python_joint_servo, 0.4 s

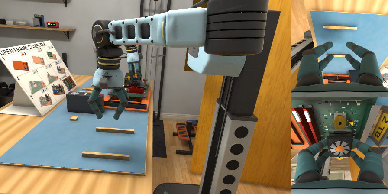R joints 99 63 -110 119 -83 83 -34, 367 -236 109, -20 0 -98, -3 -100 0, 52, tips 19 -33 130, 19 35 131, -19 35 131, -19 -33 131. L joints 108 78 -114 120 91 -83 -137, 403 320 141, 0 -1 -100, 100 4 0, 31, tips 19 24 131, 19 -23 131, -19 -24 131, -19 24 131. Torso joints 744. Base. Camera 291 857 396, 1 -94 -35, -100 -4 6
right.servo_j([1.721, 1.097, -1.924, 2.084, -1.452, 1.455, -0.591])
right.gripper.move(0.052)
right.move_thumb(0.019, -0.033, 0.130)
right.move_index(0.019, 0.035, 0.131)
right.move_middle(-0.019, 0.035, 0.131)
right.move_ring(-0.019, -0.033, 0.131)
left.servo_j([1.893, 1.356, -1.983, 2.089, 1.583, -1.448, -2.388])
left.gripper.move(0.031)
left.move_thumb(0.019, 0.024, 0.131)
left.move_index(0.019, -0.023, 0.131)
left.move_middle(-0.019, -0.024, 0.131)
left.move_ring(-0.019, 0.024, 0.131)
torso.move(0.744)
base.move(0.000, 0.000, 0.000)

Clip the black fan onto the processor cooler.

right.servo_j([1.703, 1.085, -1.931, 2.062, -1.465, 1.437, -0.600])
right.gripper.move(0.037)
right.move_thumb(0.018, -0.003, 0.120)
right.move_index(0.019, -0.014, 0.109)
right.move_middle(-0.019, -0.012, 0.110)
right.move_ring(-0.019, 0.012, 0.111)
left.move_thumb(0.019, 0.023, 0.131)
